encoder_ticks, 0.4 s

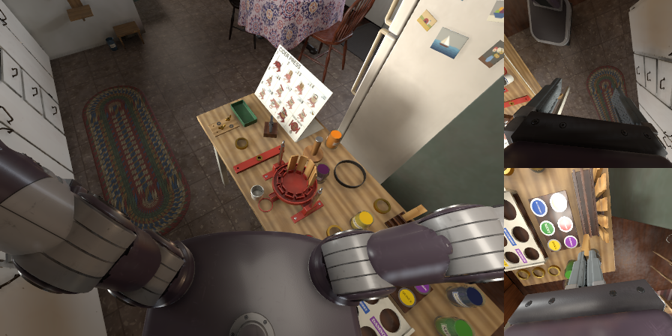R joints 83 50 13 74 0 42 68, 120 -679 264, 0 -2 -100, 48 -88 1, 7. L joints 59 7 19 123 -1 31 -59, 210 435 372, 0 1 -100, 1 100 1, 94. Torso joints 900. Base. Camera 7 -2 959, 50 0 -86, -1 -100 0
2992,2621,2201,2885,2048,2522,2824,7,2714,2122,2270,3446,2042,2401,1381,94,900,0,0,2048

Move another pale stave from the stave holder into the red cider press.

2882,2400,2266,3114,2046,2459,2676,0,2714,2122,2269,3446,2043,2402,1380,94,900,0,0,2048
